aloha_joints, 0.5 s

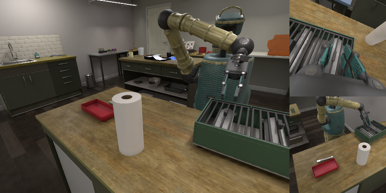R joints 145 10 70 111 92 66 96, 635 187 214, 70 6 -71, 9 -100 1, 32. Torso joints 422. Camera 1271 287 453, -69 -60 -39, -64 76 -4
[2.523, 0.171, 1.215, 1.945, 1.606, 1.145, 1.668, 0.29, 0.422]

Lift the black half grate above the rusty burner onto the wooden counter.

[2.483, 0.148, 1.168, 1.977, 1.527, 1.106, 1.743, 0.29, 0.422]
